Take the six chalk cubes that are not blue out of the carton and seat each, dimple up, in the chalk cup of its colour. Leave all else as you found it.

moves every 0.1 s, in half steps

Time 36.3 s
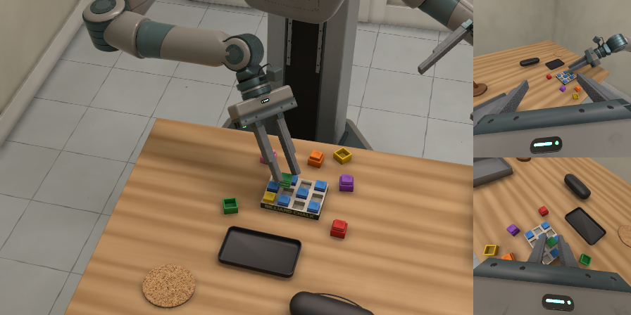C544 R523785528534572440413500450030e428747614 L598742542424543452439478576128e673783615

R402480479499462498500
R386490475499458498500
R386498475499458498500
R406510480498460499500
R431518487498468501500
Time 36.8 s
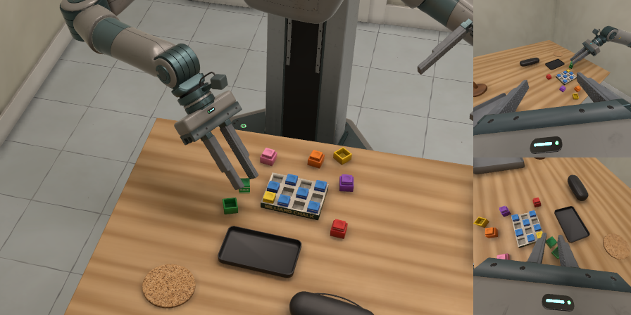C544 R503783523549572452430501429030e416747622 L598742542424543452439478576128e673783615

R461520495498478501500
R483516499
R494512502
hold
hold
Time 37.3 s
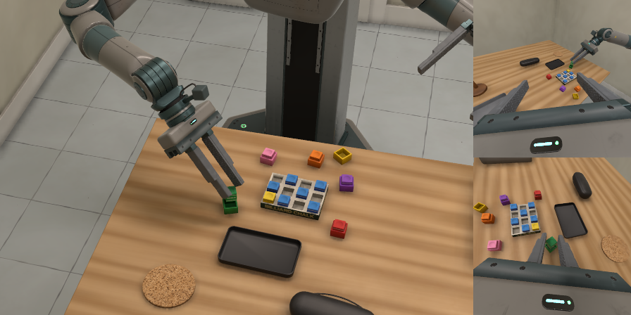C544 R496787522555572458439500421030e415750623 L598742542424543452439478576128e673783615

hold
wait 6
R499504502501500502500
R498510501
R498516501
R499520502
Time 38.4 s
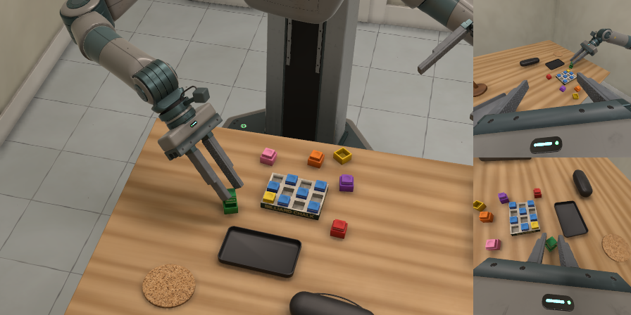C544 R496789522554573458439500421030e415750622 L598742542424543452439478576128e673783615

R499520502
R499520502
R499518502
R499518502
hold
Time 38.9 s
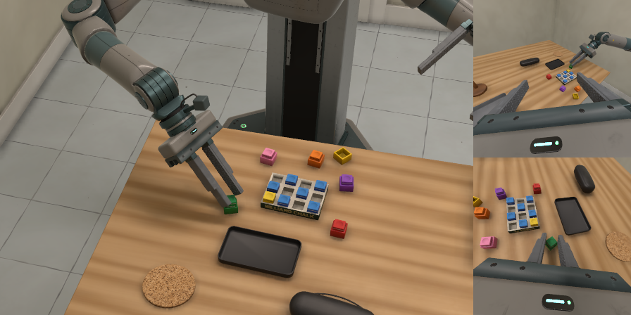C544 R496793522554572458439500421030e416753623 L598742542424543452439478576128e673783615

hold
hold
R501498504
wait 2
R499498502500500500510
R499498502500500500503
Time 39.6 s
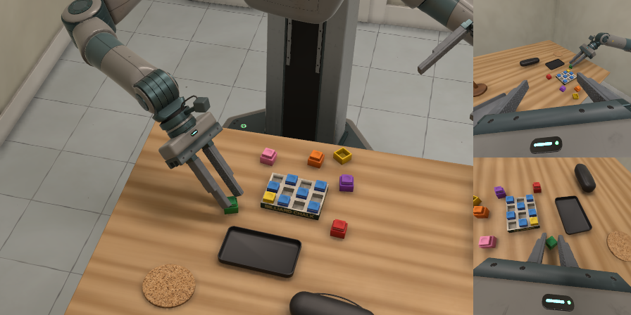C544 R496794522554572458439500421037e416753623 L598742542424543452439478576128e673783615

R499490502
R499474502
R507460504500506500500
R520458504500514500500
R540464507500526500500
